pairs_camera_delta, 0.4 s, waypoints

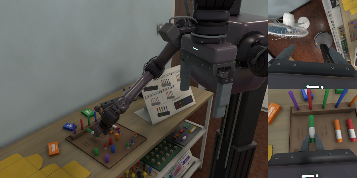R -202 247 1273, -44 55 71, 64 -36 68, 17. L 138 17 484, 1 90 45, -34 -41 84, 110. Base. Camera 1647, -1 -90 -44

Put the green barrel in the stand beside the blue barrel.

R: position x=-23 y=-106 z=+10 rotation rx=+4.5 ry=-4.3 rz=-15.0 grip=-17 | L: position x=+0 y=-1 z=+0 rotation rx=-0.1 ry=+0.0 rz=+0.0 | base forward=+0 left=+0 turn_left=+0.0
